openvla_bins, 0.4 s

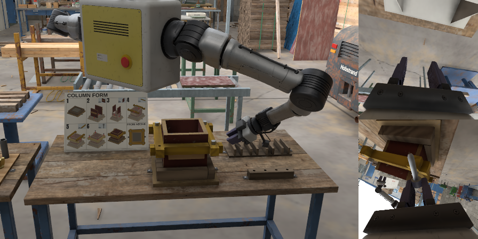R 210 74 1499, -71 43 55, -6 75 -66, 18. L -355 -204 2027, -1 93 36, -99 3 -10, 49. Camera 826, 2 -93 -36

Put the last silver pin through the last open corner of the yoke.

84 112 115 132 153 183 1 128 128 128 128 128 128 132
